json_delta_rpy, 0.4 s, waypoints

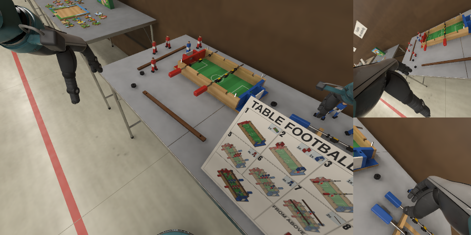R 581 -486 127, 0 0 -100, 79 -62 0, 24, tips 15 28 125, 21 67 125, 4 66 125. L 447 244 319, -3 0 -100, -100 0 3, 96, tips 15 12 123, 21 -106 124, 4 -106 125. Base. Camera 159 6 558, 63 5 -77, 8 -100 0

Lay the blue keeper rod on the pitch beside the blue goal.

{"right": {"position": {"x": 0.5, "y": 0.5, "z": 0.2}, "rotation": {"roll": -0.1, "pitch": 0.0, "yaw": 0.0}, "thumb": {"thumb_x": 0.0, "thumb_y": 0.1, "thumb_z": 0.0}, "index": {"index_x": 0.0, "index_y": 0.3, "index_z": 0.0}, "middle": {"middle_x": 0.0, "middle_y": 0.4, "middle_z": 0.1}}, "left": {"position": {"x": 0.4, "y": 0.5, "z": -0.2}, "rotation": {"roll": -0.1, "pitch": 0.0, "yaw": 0.0}}, "base": {"forward": -61.9, "left": -47.0, "turn_left": -2.0}}
